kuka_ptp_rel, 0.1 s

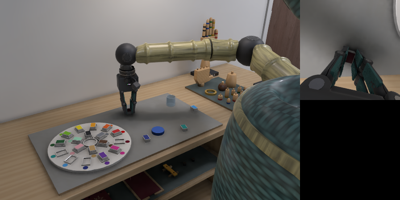R joints 97 24 86 92 96 88 -99, 778 24 36, 0 0 -100, 24 97 0, 20. Torso joints 472. Camera -166 452 578, 78 -44 -44, -49 -87 0

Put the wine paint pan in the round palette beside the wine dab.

PTP_REL {A1 0.38, A2 -0.16, A3 0.14, A4 -0.04, A5 0.39, A6 0.52, A7 -1.12}
GRIP(15.8)
